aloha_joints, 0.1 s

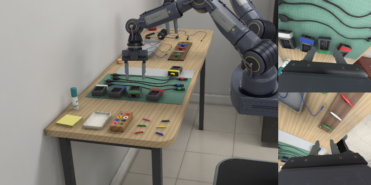R joints 35 43 47 64 -37 94 -121, 522 -326 960, -16 21 -96, -79 -62 0, 36. L joints -35 64 -50 63 9 71 100, 593 170 878, -4 26 -96, -99 -16 0, 62. Torso joints 457. Base. Camera 118 1669 1484, 27 -88 -40, -96 -28 -4
[-0.605, 1.116, -0.878, 1.102, 0.164, 1.235, 1.754, 0.57, 0.617, 0.744, 0.815, 1.124, -0.640, 1.646, -2.105, 0.33, 0.457, 0.000, 0.000, 0.000]

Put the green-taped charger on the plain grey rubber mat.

[-0.602, 1.117, -0.877, 1.107, 0.165, 1.228, 1.752, 0.57, 0.617, 0.745, 0.815, 1.123, -0.640, 1.646, -2.105, 0.33, 0.457, 0.000, 0.000, 0.000]
